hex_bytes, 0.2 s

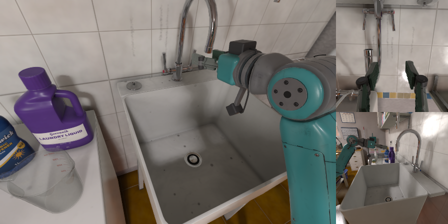R 109 155 386, -37 22 90, -92 6 -39, 51. Camera 1222, 4 67 74, 100 -6 0

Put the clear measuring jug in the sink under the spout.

881A187B86F095475D792
